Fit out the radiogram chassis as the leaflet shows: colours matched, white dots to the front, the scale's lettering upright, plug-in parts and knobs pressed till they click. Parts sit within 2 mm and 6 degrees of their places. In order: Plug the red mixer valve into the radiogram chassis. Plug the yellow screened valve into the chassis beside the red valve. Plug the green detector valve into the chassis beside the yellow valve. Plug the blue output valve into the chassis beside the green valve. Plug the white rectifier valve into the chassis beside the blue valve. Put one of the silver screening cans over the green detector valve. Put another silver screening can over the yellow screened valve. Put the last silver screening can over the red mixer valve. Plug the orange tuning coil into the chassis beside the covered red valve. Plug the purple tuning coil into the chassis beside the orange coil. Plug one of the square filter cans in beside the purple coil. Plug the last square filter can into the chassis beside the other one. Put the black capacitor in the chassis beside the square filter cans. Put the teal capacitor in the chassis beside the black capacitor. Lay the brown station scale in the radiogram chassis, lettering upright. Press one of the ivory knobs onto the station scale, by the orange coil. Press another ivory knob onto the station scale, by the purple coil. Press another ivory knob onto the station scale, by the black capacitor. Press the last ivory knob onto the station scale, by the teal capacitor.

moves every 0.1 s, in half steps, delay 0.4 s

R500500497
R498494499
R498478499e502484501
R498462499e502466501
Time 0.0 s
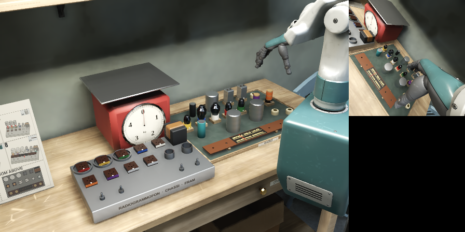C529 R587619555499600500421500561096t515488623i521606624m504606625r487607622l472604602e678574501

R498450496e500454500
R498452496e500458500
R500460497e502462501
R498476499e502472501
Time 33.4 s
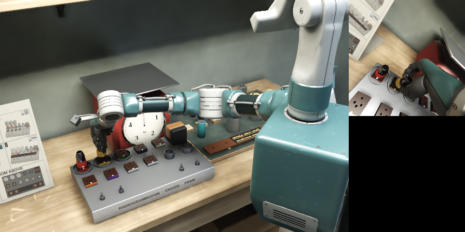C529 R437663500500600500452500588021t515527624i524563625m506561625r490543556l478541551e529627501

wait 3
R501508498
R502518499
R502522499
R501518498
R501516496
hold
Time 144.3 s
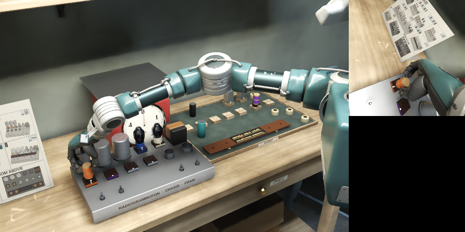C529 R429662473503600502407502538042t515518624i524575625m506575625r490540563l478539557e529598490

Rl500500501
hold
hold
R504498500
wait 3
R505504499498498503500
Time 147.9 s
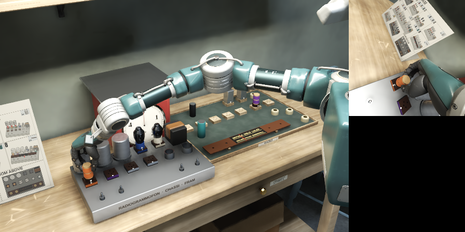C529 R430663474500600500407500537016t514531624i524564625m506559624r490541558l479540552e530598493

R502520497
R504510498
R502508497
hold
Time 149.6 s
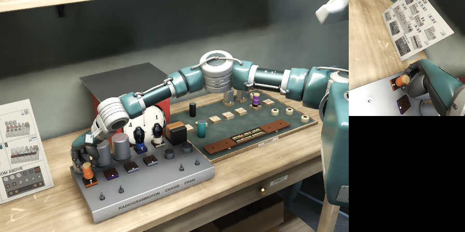C529 R431663474500600500407500537015t515532624i524565626m506558624r490543556l478542551e531598494

R502504497t500499500i500502500m500502500
Rt500499500i500503500m500503500
Rt501495500i500506500m500508501r500499502l500499501
Rt501489500i500509500m501515501
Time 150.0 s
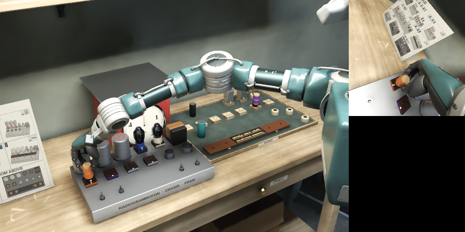C529 R431663474500600500407500537017t515530624i524565626m506558624r490543556l478542551e531598494

Rt501491499i499505499m501512501r500498506l501498505
Rt500495500r500499504l501499503
Rt500499500l501499506
Rt500501500r500498503
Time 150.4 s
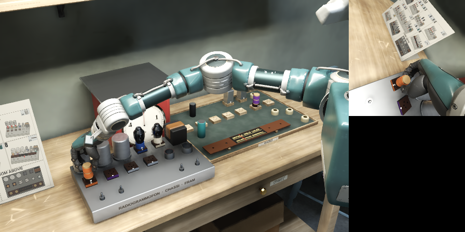C529 R430664474500600500407500537023t514527625i524569626m506562624r490543556l478542551e531598493

R503494499t500501500r500498503l500499504
R503468499r500499503l500500502
R511444502t500499500i500501500m500502500
R540440519r500501501e529456545
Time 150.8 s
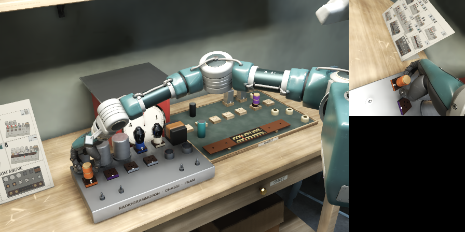C529 R430664474500600500407500537040t515519624i524574625m506574625r490541561l478540555e531598494

R572458540r500501501e550458576
R593478555r500501501e567464591
R599492557498500499500e572478590
R602502556e577484583
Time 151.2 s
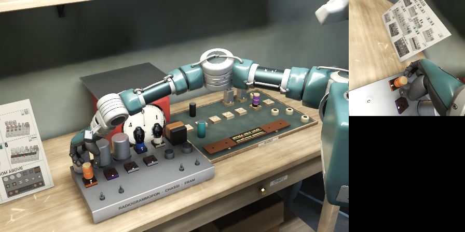C529 R431658474500600500407500537040t515519624i523574625m506574625r490539565l478539559e531595495

R600502555
R602502556
R602500556
R601500558
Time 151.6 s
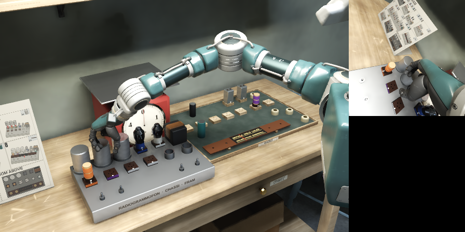C529 R447653484499600500407499537042t515518624i524575625m506576625r490540566l478539560e544587512

R600502555e600504555
R600502555e606504549
R600500555498498499500
R599500556
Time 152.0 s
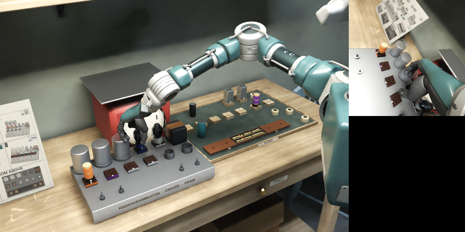C529 R467653496499600500407499537042t515518624i524575625m506576625r490540566l478539560e562586527

R599500557
R597500555
R597500555
R597500555
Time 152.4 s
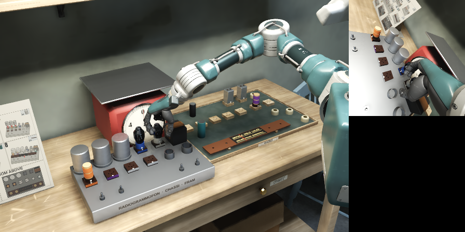C529 R487653508499600500407499536042t515518624i524575625m506576625r490540566l478539560e583587538

R597498555
R595498559
R593500562
R591500566503500499500
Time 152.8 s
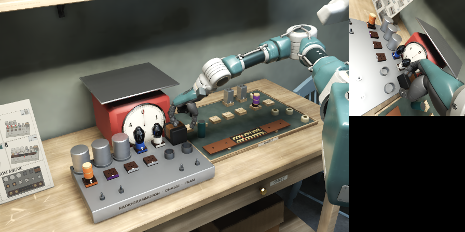C529 R507654520500600500407500536042t515518624i524575625m506576625r490540566l478539560e608594542

R588500571e599550459
R583500575e581550457
R580500578
R578500581
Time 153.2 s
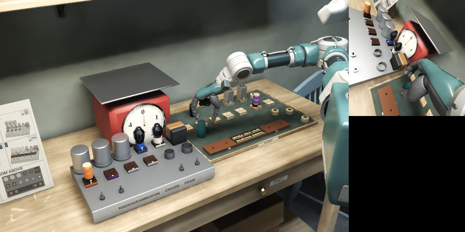C529 R527654533500600500407500536042t515518624i524575625m506576625r490540566l478539560e632603539

R574500586
R570500590e530518476
R566500593501502498500e515516486
R563500593e507512492
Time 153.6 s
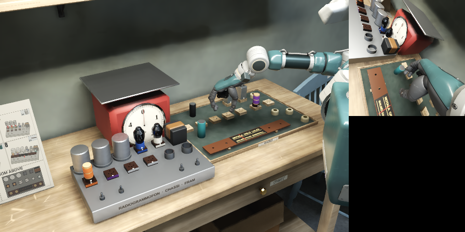C529 R544654548499600500407499536042t515518624i524575625m506576625r490540566l478539560e649612530

R563500593501500498500e501506498
R562500595e492502505
R562500595501500498500e488498509
R560500594e480496514
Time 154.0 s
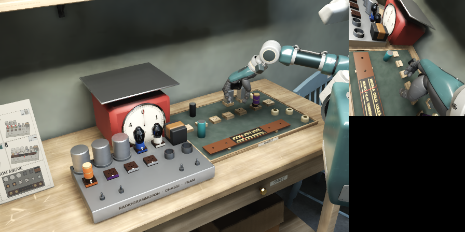C529 R559654566499600500407499536042t515518624i524575625m506576625r490540566l478539560e656616525

R561502592e475494518
R561508590e467492524
R556516582501500498500
R537530552
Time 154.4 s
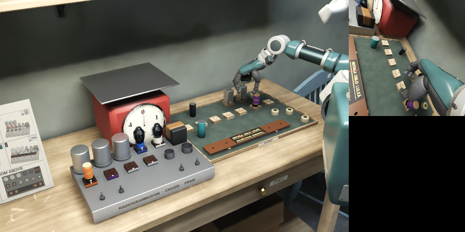C529 R572654586500600499407500535042t515518624i524575625m506576625r490540566l478539560e656617525

R516540521
R504530500
hold
R500500496
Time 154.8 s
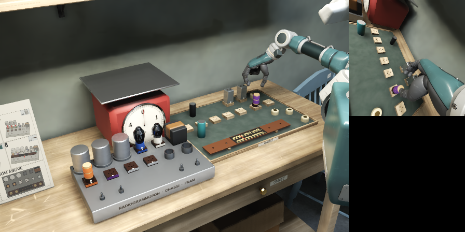C529 R584656605499600499406500535042t515518624i524575625m506576625r490540566l478539560e650615529

hold
hold
hold
R498498496
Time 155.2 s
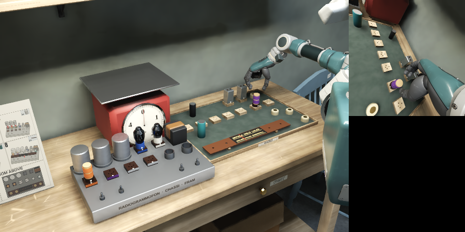C529 R586662608500600500406500535042t515518624i523575625m506576625r490540566l478539560e649615530

R496498495
hold
hold
hold
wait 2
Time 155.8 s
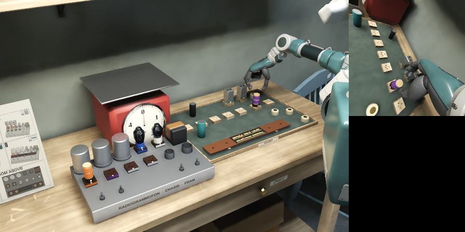C529 R586662608500600500406500535042t515518624i523575625m506576625r490540566l478539560e649615530

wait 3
R501516494
R501532494
R503538495
R502532497t500503500i500498500m500498500
R500528496t500505500i500496500m500496500
R500520496m500496500
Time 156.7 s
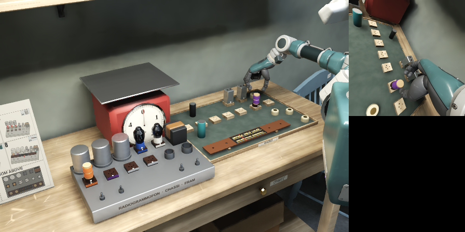C529 R586664607500600500406500535042t515518624i523575625m506576625r490540566l478539560e649615530

R500510496t500504500i500496500m500496500
Rt500504500i500497500m500496500
Ri500497500m500496500
Rt500504500i500497500m500496500
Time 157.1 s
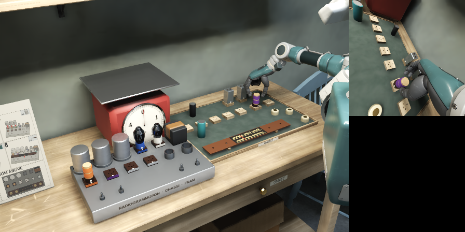C529 R586671607500600500407500535036t515522624i523572625m506573625r490540566l478539560e649616530

Rt500504500i500497500m500496500
Rt500504500i500497500m500496500
Rt500504500i500497500m500496500
Rt500499500i500497500m500501500
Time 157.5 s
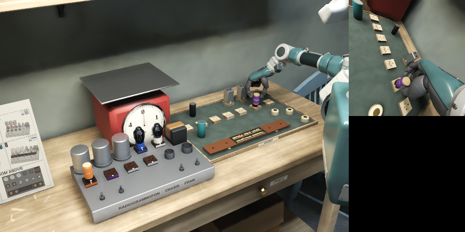C529 R586672607500600500407500536028t515526624i523568625m506568625r490540566l478539560e649616530

Ri500496500m500501500
R499500497t500503499i500501500m500498499
Rt501510498i500499500m500495499r500500499l501500499
Rt501511498r500500497l501500497
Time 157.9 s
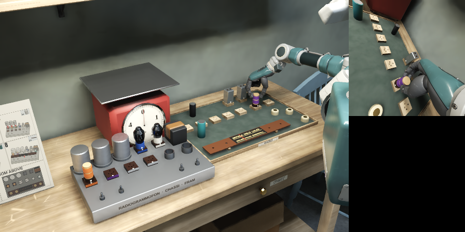C529 R586672607500600500407500536022t515528625i524565625m506565625r490540566l478539560e649616530

R500494496t500509498i499497499
R500480496i499496499m499495499r500500497
R496466491t500509498m499494498r500500497l500500498
R478464463i500495499l501500498
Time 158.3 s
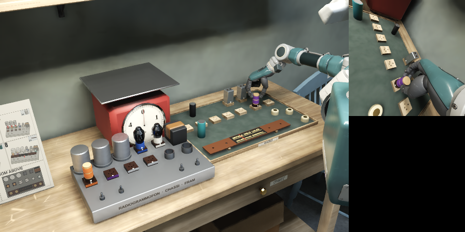C529 R586672607500600500407500536020t516529624i524565625m507564625r490540565l479539559e649616530

R458472433t501510497r500500497l501501498e524508484
R445480412r500501497l500501498e528510480
R439484403t501512496i499494498m500493497l500500498e525506482
R437486402t501513496r500501498l500500498e516500489
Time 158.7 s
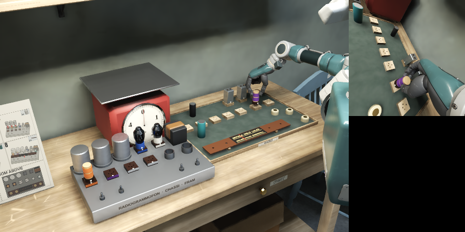C529 R585668606500600500407500536020t515530624i523565625m506564625r490540561l479540556e650616529

R437486402499500502500i499493498m500492497r500501498l500501498
R437486402
R437486402r499501499l500501499
R435484401499500502500e494494506
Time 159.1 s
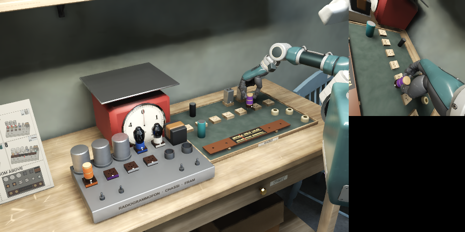C529 R574664589501600500407500536019t516530624i524564625m506564625r490541558l479540553e655617525

R434486403e487496511
R432486404e474490520
R430486407r500501499l500500499e466484526
R426486409e457478533
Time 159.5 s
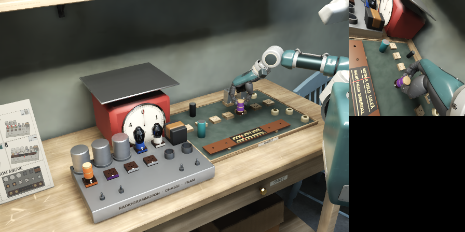C529 R561661570500600500407500536019t516530624i524564625m506564625r490542557l478541552e657615524

R423484415499500502500e441474537
R419486417
R416486422
R414488426
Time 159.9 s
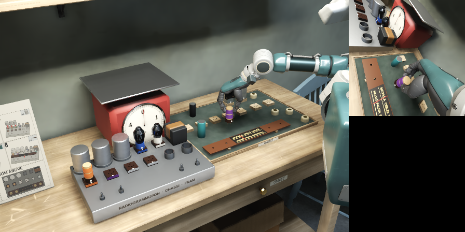C529 R548659551500600500407500536019t516530624i524564625m506564625r490542556l478542551e653613528

R412486429
R410486432
R406486435
R405486437
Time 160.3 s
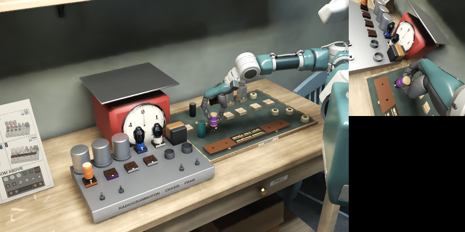C529 R531656535500600500407500536019t516530624i524564625m506564625r490543556l478542551e638606536

R406486439e379456496
R406486439e384458487
R406484439e385466478
R407486438e387474470
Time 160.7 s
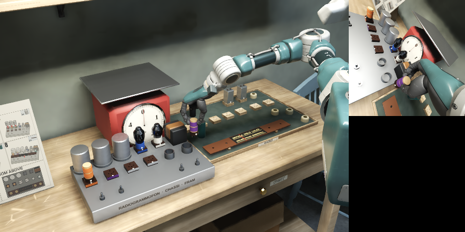C529 R511654522500600500407500537019t516530624i524564625m506564625r490543556l478542551e615596542

R407486438e393478464
R406488439e397482458
R406486439e401484451
R406484439
